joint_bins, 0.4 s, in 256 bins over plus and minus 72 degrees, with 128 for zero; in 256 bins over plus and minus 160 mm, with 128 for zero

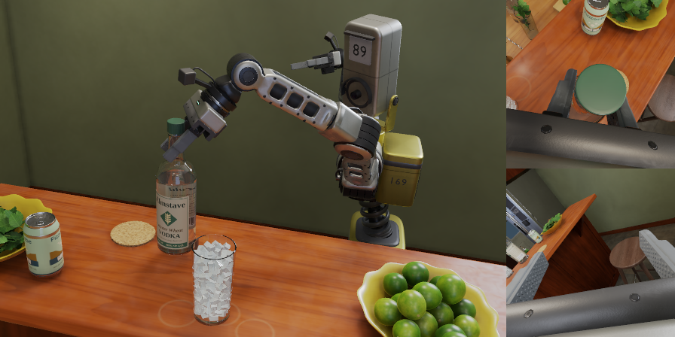R joints 24 63 59 134 -68 84 37, 279 -293 1345, 80 59 -10, 52 -78 -35, 110. L joints -2 133 9 55 -58 75 4, 430 611 1388, 61 30 -73, 44 -90 0, 33. Torso joints 441. Camera 107 1495 1816, 16 -88 -44, -98 -20 6

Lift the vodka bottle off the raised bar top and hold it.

128 127 127 128 128 127 126 255 129 128 128 129 128 129 128 0 128
